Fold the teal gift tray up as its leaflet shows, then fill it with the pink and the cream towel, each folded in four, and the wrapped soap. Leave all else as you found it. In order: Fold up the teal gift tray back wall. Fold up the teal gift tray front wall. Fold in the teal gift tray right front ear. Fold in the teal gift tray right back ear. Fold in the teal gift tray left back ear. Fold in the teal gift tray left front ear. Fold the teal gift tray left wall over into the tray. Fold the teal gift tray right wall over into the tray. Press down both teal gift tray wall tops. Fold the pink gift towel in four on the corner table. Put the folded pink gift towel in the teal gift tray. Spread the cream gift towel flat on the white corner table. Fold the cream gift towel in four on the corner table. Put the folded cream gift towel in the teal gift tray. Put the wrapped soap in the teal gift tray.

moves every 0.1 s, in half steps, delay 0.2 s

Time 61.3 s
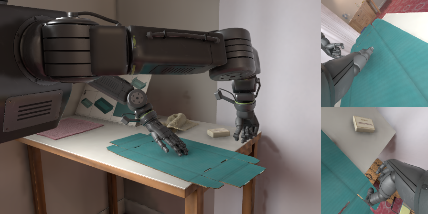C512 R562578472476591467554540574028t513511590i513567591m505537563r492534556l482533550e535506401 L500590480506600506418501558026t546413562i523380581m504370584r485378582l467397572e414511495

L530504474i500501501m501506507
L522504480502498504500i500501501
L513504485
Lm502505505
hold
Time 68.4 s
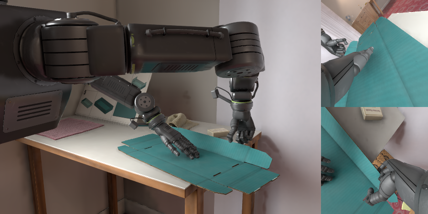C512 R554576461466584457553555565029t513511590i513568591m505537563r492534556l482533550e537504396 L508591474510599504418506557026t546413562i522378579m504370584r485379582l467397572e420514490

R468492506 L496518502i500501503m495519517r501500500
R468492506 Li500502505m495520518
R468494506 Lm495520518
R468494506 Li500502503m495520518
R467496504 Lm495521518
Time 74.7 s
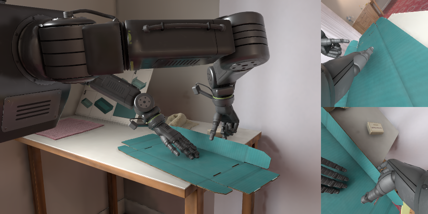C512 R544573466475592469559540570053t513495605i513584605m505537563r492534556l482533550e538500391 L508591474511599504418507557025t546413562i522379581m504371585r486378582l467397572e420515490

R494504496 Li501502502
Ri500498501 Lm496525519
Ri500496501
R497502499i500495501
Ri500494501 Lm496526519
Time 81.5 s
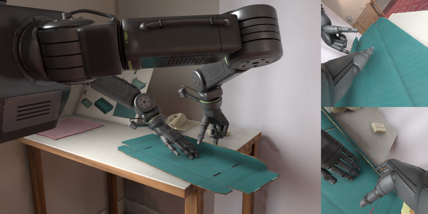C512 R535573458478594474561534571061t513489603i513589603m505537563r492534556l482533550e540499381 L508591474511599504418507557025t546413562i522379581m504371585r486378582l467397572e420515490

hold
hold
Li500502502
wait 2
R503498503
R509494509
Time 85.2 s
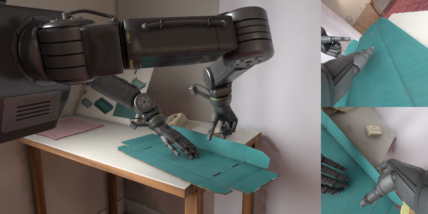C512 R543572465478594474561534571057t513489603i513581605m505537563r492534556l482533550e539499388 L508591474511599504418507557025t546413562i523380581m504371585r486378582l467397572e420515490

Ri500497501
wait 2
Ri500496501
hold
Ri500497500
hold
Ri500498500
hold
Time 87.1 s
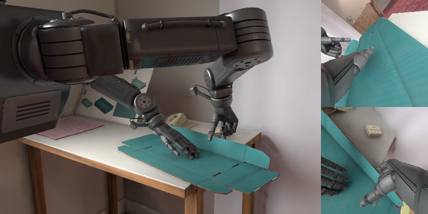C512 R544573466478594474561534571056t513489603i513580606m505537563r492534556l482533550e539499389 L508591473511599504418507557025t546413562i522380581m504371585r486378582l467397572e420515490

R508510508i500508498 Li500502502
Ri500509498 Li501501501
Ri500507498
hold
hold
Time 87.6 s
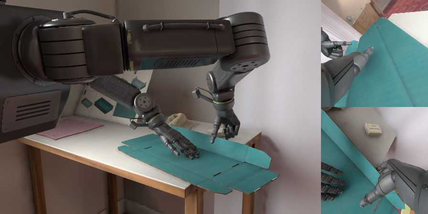C512 R546575468478594474561535571059t513489603i513585605m505537563r492534556l482533550e538501391 L508591473511599504418507557025t546413562i522380582m504371586r486378582l467397572e420515490

Li500501500
Li500501500
Li501501499
hold
Li501501499
L495520504i501500498
L495516504i501500498
L495508504i501499497
L495494504i501498496
L495482504i501498495
L495476504
L493478503i500498498m498524515
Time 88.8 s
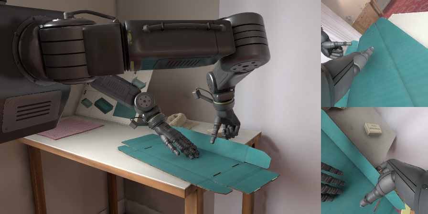C512 R546576468478594474561535571060t513489603i513588604m505537563r492534556l482533550e538501391 L508590473510599504418506557024t546413562i523380582m504373587r486378582l467397572e420514490

L489486500505504507500
L486494498504510505500m500514508
L480500494502514505500m500508505e498498501
L476502491502516504500m501504503
L475504489502516504500m504501501
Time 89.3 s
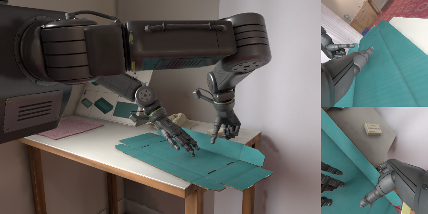C512 R546576468478594473561535571060t513489603i513588604m505537563r492534556l482533550e539501391 L508586474507600506418502558016t546413562i523378580m499390601r486378582l467397572e421509491

L478506490502516504500m503500500
L484512494502512504500m505499499
L489520496m506497498
L493532499501506502500m506497498
L495540498m507498499
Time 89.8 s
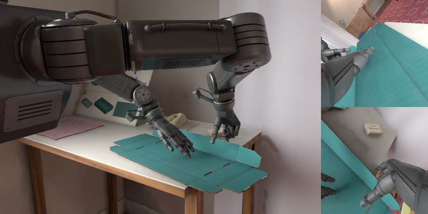C512 R546576468478594473561535571060t513489603i513588604m505537563r492534556l482533550e539500391 L504587472507600506424501565018t546413562i523378580m498386599r486378582l467397572e419510492

L495540498m506500500
L495536498m507501501
Lm507502502
Lm508504505
L497516497i499501502m509506507
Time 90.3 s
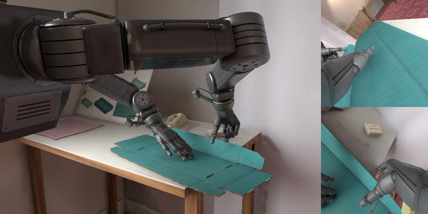C512 R546576468478594473561535571060t513489603i513588604m505537563r492534556l482533550e538500391 L504591472509599505426504567026t546413562i523378579m500371584r486378582l467397572e418515492

Lm509507508r499501501
Li499503503m509508509
Li499503503m509508510
Li499503504m509509510r499502502
Li499504504m509508510
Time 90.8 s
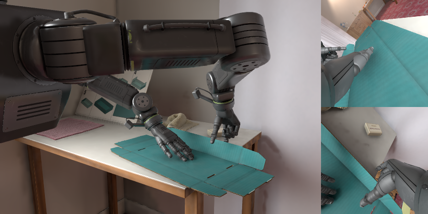C512 R546576468478594473561535571060t513489603i513588604m505537563r492534556l482533550e538501391 L504592472510599504426505567028t546413562i523377578m502368581r485378581l467397572e418516492

R499498498 Li499504504
Li498505505m509509510r499502502
Li498505504m509509510
Li498505504m509509510r500502502
Li499504502m509509510r500502503
Li498504503m509510510
Li499503501r500501502
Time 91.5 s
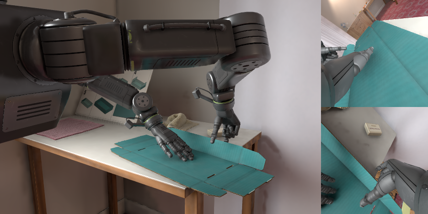C512 R546576467478594474561535571060t513489603i513588604m505537563r492534556l482533550e539500391 L504592472510599503426505567027t546413562i523378580m503368583r485379582l467397572e418517492

Li499503501r500501501
R499498498 Li499503502m509511511r500500501
R498498495 Li499503504m509513512
R493494490 Li499503504m508514513
R491492484 Li499504505m508514513
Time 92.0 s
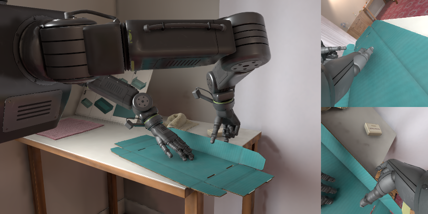C512 R546575468478594473561535571060t513489603i513588604m505537563r492534556l482533550e539500391 L504592472510599504425505566027t546413562i522379578m504368581r485378581l467397572e418517492

R487486480 Lm508515514r500502502
R483484477 Li500504505m508516515r499501500
R479484477 Lm508517515
R477486477 Lm508517515
R475488478 Li500504505m508517515r500500499
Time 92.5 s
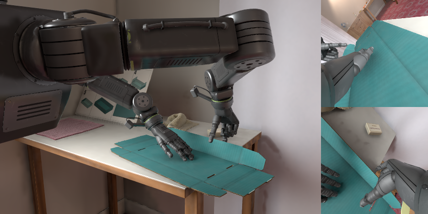C512 R544573464478594474561534571060t513489603i513588604m505537563r492534556l482533550e539499388 L504592472510599504425505566026t546413562i522380580m504369583r485379583l467397572e418516492

R472492477 Lm507517516r500500498
R472496477 Li500504506r500499498
R472500475 Li500505506m507515514r500499498
R472506475 Li500504506m507516515r500499497
R472510475 Li500504505m507517515r500499497
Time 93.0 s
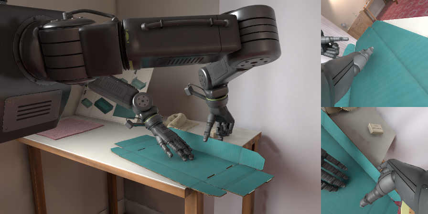C512 R539572460478594474561534571061t513489603i513590604m505537563r492534556l482533550e540498383 L504591472510599503425505566026t546413562i522379581m504370584r485379584l467397572e418516492

R474516476e501502488 Lm507517516r499498496
R475522478e501502488 Li500505506m507518516r499498495
R478522481i501497501e501502493 Lr499497494
R481524482 Li500506507r500498496
R485522487i501494502 Li500504504r501501501
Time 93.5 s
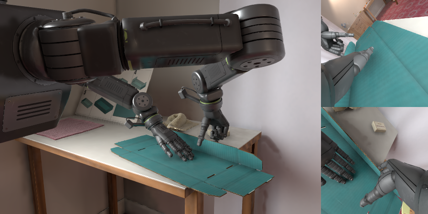C512 R534574456478594474561534572062t513489603i512592602m505537563r492534556l482533550e540499379 L504591472510599503425506566026t546413562i522379581m504370584r485378581l467397572e418517492

R489520490 Li500507507m507519516
R492516492i501493503 Li500504503r500502503
Lr500501503
Ri502494502 Li501503502m506519516r500501502
Ri502493502 Li501503502r500500501
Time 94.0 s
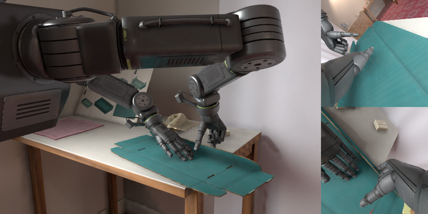C512 R532576454479595475561533572062t513489603i512591603m505537563r492534556l482533550e541499378 L504591472510599503425506566025t546413562i522380583m504371585r485378581l467397572e418516492

Li501503501r500500499
hold
Ri502492503
Ri502491503 Li500505503
Ri501491504 Li500503503m506520517
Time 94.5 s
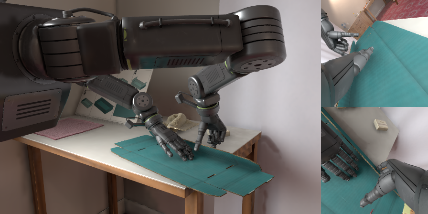C512 R532576454479595475561533572062t513489603i513591603m505537563r492534556l482533550e541499378 L504591472510599503425506566025t546413562i522380581m504370584r485379582l467397572e418517491

Li500503503
Ri501490503 Li501502502m506521517
Ri501490503 Li501503504
Li501503503m506521518
Li500503504m506522518
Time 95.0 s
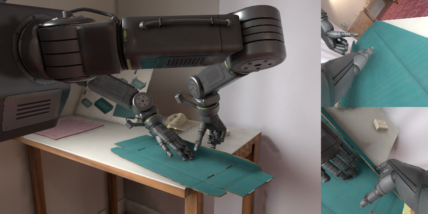C512 R532576454479594475561533572061t513489603i513589604m505537563r492534556l482533550e541499378 L504591472510599503425506566025t546413562i523380580m504370584r485379582l467397572e418517491

hold
Li500503504e508516492
Li500504505m506523519e497538493
L493518499e490560491
Le487570486
Ri502490502 Li501504504e487576480
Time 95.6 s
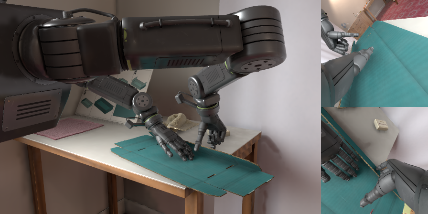C512 R532576454479594475561533572061t513489603i513589604m505537563r492534556l482533550e541500378 L504591472510599503426506566025t546413562i522380581m504370585r485379582l467397572e417519492

Ri502489503 Li501503504e492578473
Le494576468
Ri501488503 L491520500508498512500i501502503e496558471
Ri501487503 L488520497508494512500i501502502
R496504495 L485520491509486511500i501503503
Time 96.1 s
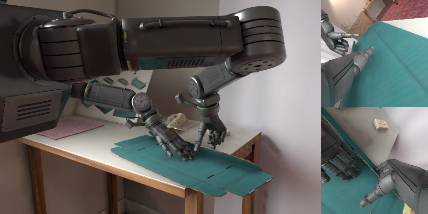C512 R532576454479594475561533572061t513489603i513588604m505537563r492534556l482533550e541500378 L504591472511599503426506567024t546413562i522381583m503371586r485379582l467397572e412533489

R494502496 L483520486509478511500
R493498494 L483520481508474512500i501501502
R493496494 L482520479507470510500
R494496496 L482520479506468513500i501501501
R494494496 L483520477506468513500i500503503m504523518
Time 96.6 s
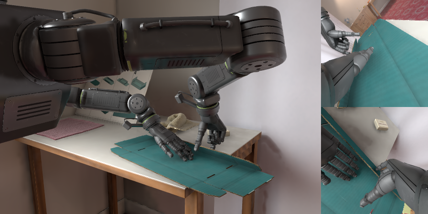C512 R532576454479594475561533572060t513489603i513588604m505537563r492534556l482533550e541500378 L503591470510599504419506558025t546413562i523380582m505371585r485379582l467397572e408538489

R494494496 L485520476506468513500m503523518
R496494495 L485520476506468513500i500501501m502523518
R496494495 L487520475506468513500
R497494497 L488520477506468513500m501523517
R497496497 L489520481506472513500i501501500
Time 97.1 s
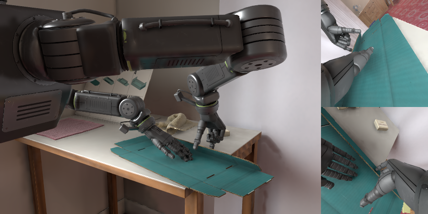C512 R531575453478594474561534571060t513489603i513587604m505537563r492534556l482533550e541499378 L501591466509599505408506538025t546413562i522380582m506371585r485379582l467397572e405540490

R497496497 L492520486504480514500
L492518492504488514500m501524518
Ri500490502 Li501500501m500522518
Li501499500
Li501501501m499522518
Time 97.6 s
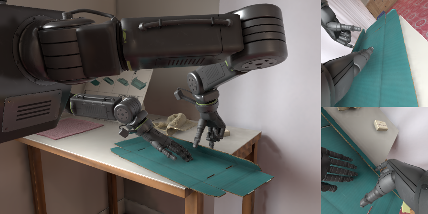C512 R531574453478594474561534571059t513489603i513585605m505537563r492534556l482533550e541499377 L500591462508599507403506523025t546413562i522380581m506371585r485379582l467397572e404543488

Lm499524519
hold
Li501502502
R497504497 Li500502503m499524519
R494504496
R490506493 Lm499525520
R489510490 Li501501501m499524519
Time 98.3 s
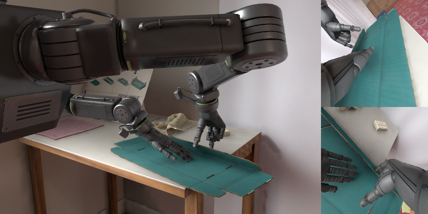C512 R531573453478594474561534571059t513489603i513585605m505537563r492534556l482533550e541499377 L500591462508599508403506522025t546413562i523380581m505371585r485379582l467397572e404543488

R488514488
R486516489
R485518487 Lm499524519
R485522487
R488524488
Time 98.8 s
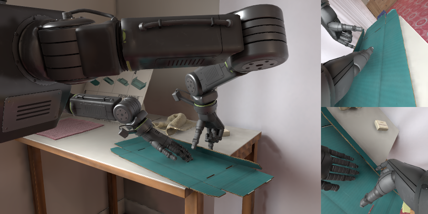C512 R530574452479594475561533572060t513489603i512588604m505537563r492534556l482533550e541499376 L500591462508599508403506522025t546413562i522380582m504371586r485379582l467397572e404543488

R491524489 Lm498524519
R491524491
Ri503484505
hold
Ri504484505
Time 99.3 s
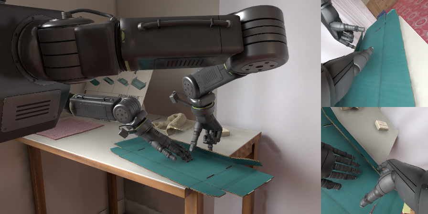C512 R529575451480595476562531572062t513489603i511591602m505537563r492534556l482533550e541500375 L500591461508599508403506522025t546413562i522380581m504371586r485379582l467397572e404543488

Lm499524519
Ri505483505
hold
R497516493 Lm499524518
R500508496i505484505e499494512
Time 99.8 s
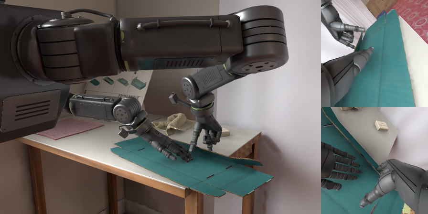C512 R529575451481595477562530572062t513489603i511592602m505537563r492534556l482533550e541500375 L500591461508599508403506522025t546413562i522380581m503371585r485379582l467397572e404543488

R506500504
R514490511i505484504
R520484520
R524480524495498504500
R528482529
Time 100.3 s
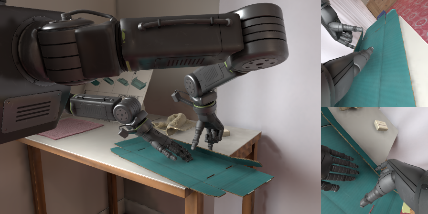C512 R530575452480595476562532572060t513489603i514587604m505537563r492534556l482533550e541499376 L500591461508599508403506522025t546413562i522380581m503371586r485379582l467397572e404543488

R532488532 Li501500500m499523518
R535494535
R535500535i499496501
R535508535
R532514532i498499500
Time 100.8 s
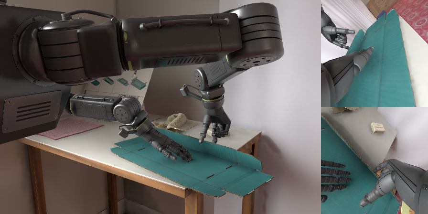C512 R536572457478594474561534572055t513489603i517577606m505537563r492534556l482533550e540498380 L500591461508599508403506522025t546413562i523380581m504371586r485379582l467397572e404543488

R527514525i498504499
R519512518i498511498
Ri499512497
Ri499508498
hold
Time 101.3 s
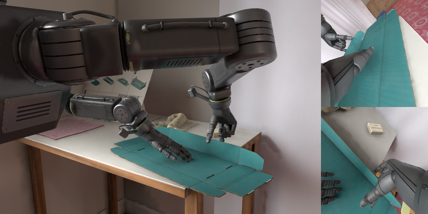C512 R542574463478594473561535572058t513489603i514584606m505537563r492534556l482533550e540500386 L500591461508599508403506522025t546413562i523379581m504371586r485379582l467397572e404543488

hold
Li500501501
hold
R500498500 L497520503m500523519
R501494502 L500518504
R503488503 L507518506
R505478502 L514518507m499522518
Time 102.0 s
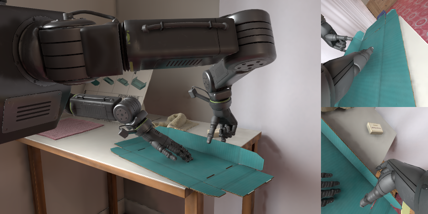C512 R543574463478594474561534572061t513489603i513589604m505537563r492534556l482533550e540500386 L500591461508599508403506522025t546413562i523380581m504371585r485379582l467397572e404543488

R510468502e499480498 L518518507
R513458501 L523518507m498522517
R515450500 L523516507i500499499
R516446497t500502501i500499501 L523516507m498521517
R518452496502500499500t500501500i500499500 L519516509m498521516
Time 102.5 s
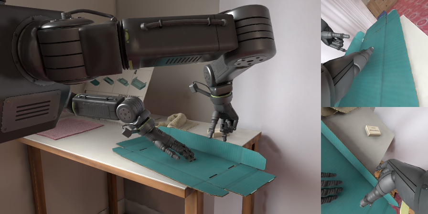C512 R544569464478594474561534572061t513489603i513589604m505537563r492534556l482533550e539497386 L503591462508599507403506522024t546413562i523380582m505372587r485379582l467397572e406542487

R516464493505498498500 L517516508m498521516
R513480490512496492500t500502500i500499500 L511510506
R511492484517494488500t500503501i500498501 L504502505
R508502479520492487500 L500490504
R504506474522492486500t499500500i500497501 L499480503m497518513
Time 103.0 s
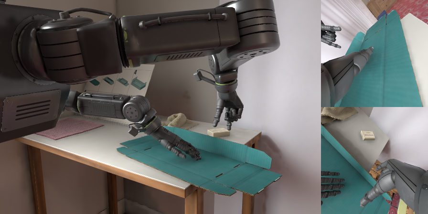C512 R547561463480595476561531573059t513491603i513587604m505537563r492534556l482533550e540495382 L507590463508599508403506522023t546413562i523379581m504374589r485379582l467397572e410541486

R501508469522492486500t500501500 L497472503m497515511
R495506465522492486500t500511503i500487503m500500498r500500499l500500499 L495468502m497512508
R491508460522492486500t500501501i500498500m500500499r500501500l501500500 L495472504m498508504
R489508457522490486500t500504501i500497501 L496482506502502504500m499502500e510480507
R489512455522492486500t500515502i500486501m500500499r500500498l500500499 L501490513501508502500m501487491
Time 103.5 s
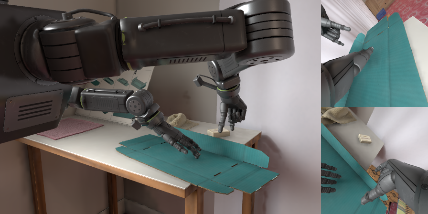C512 R549562458490599489559515579051t513496605i513581606m505537562r492534555l482533550e541497370 L508586463504600508402502522017t546413562i523379581m502388600r485379582l467397572e412538486

R488514453522492486500t500499499i500505498m500500501r500499500l499500500 L503496523501514502500m502485489
R486516454524492485500t500496497i500506496r500500501 L507500532500518500500m502488491
R483516451524490485500t500493496i500507494r500500501l500500501 L509498540500524500500m501492492
R483516451524490485500t500500494i500499493 L511498543500528500500m500494494
R480518450521492484500t500507497i500496500l501500500 L511498545500532500500
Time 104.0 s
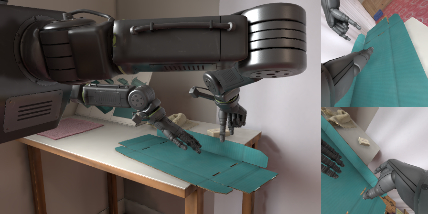C512 R547564450501600505555496584044t513501606i513578606m505537562r492534555l482533550e539501355 L508584466502600509404500527022t547413562i523379581m503377592r485379582l467397572e413535488

R478518451521492484500t501518499i501484500m500500498r500500498l501500498 L511500543499532498500
R476518451522492486500t500501496i500498495m500500499r499500500l501500500 L511500539499532498500
R474518452522492486500t499498493i499502493m500500501r500500501 L509500535499532498500
R473518453520492487500i499505494m500500501r500500501l500500501 L507498530500534500500
R469520455516494491500t500504497i500498499 L504500524500534500500
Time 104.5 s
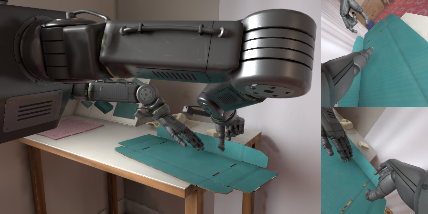C512 R544568441511597520548477585029t514510601i514567601m505537561r492534555l483533549e534505341 L511584475504600507412500547025t546413562i523379581m503371585r485379582l467397572e416533487

R466522458t501512499i502487497m500500498r500500498l500500498 L503500521502534499500e534480483
R461524461t500501498i500499497m501500500r499500500l500501500 L502500514502530499500e533476485
R456526460t500502499i500498499m500500499r500500499 L500502509502524499500e527478488
R450528461t500496497i499504497m500500501r500500501l500500501 L500508504500516500500e522488486
R448528462i500503499 L499516503
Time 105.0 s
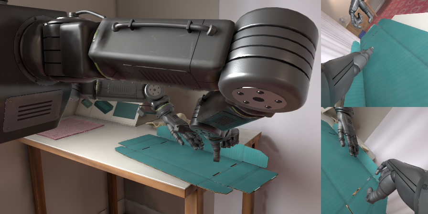C512 R539572432515594530544466583025t513513594i514565594m505537561r492534555l482533549e529506332 L513584480505600506425500566025t546413562i523379581m503371585r485379582l467397572e422530484

R449528464t500499498 L498526501
R453526468t500499499i500500499e501496497 L498536501
R460522474t500501500i500498499 L498538501
R466518478t500509499i501491498m500500498r500500498l500500498 L497536499
R473512484t500503500i500496500m500500499r500500499l501500500 L497530499m500499499
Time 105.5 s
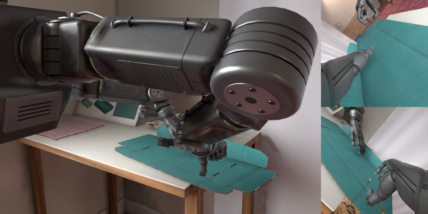C512 R529578425516594531543466583031t513510591i513569592m505537562r492534555l482533550e527507328 L513588481506600506429500571025t546413562i523379581m503371585r485379582l467397572e425530481

R480510489t500509498i501492498m500500498r500501498l500500498 L497526499
R489506494t500496500i499505501m500500501r500500501l500500501 L499522498i500503503m501503504r500499500
Rt500495500 Li500503504r500499500
Ri499506501 Li500505506m501506507r500502503
Li500506507m501507509r500502502
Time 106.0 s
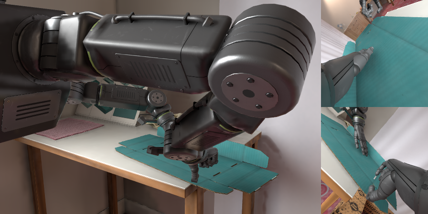C512 R524580422515594531543466583020t513517590i514562590m505537561r492534554l482533549e527506329 L513592481508600504429503571029t546413562i522376577m503366579r485376579l467397572e426532479

L497512497i500507508m501506508
Li500507508m501510511r500502502
Li500507509r500504504
Li500507509m502511512
Li500507509m502511513r501503504
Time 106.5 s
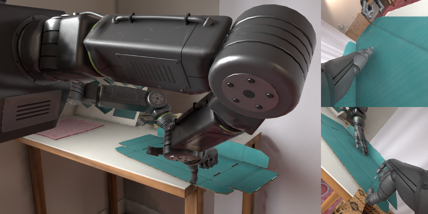C512 R524581422515594530543466583029t513511591i513568591m505537562r492534555l482533550e527506329 L513592481510600503429505571029t546413562i522377577m503367579r485377579l467397572e426533478

R496502500501498497500 L496516500m502512513r501502503
R494506501503498497500 L496518500i501506507r501503504
R491512500507498495500 L496522500i501507508m502512513
R489518500509498496500 L496522500509500509500m502513513
R489522500511498495500 L496522500i501507507m502513514
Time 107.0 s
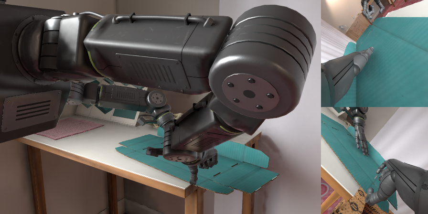C512 R524581422516594531543465583029t513511591i513568591m505537562r492534555l482533550e528507329 L514592480510599502430505571028t546413562i522377579m503368581r485378581l467397572e426533478

R492526501511498495500 Lm502514515
R496532502 Li501507508
R499534503 Li501509509m502514514
R502530505 Li500509510m503515515
R507520510 Li500510510
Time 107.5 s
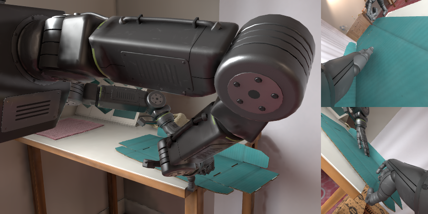C512 R522585422519591537541459582029t513511591i513568591m505537562r492534555l482533550e530508334 L514592480511599502429506571028t546413562i523377578m503368581r485378581l467397572e426533478

R513512514
R516504517 Li500511510m502515515
R518502516 Li500510510m502516516
R515500513
R509496509 Li500510510m503517516
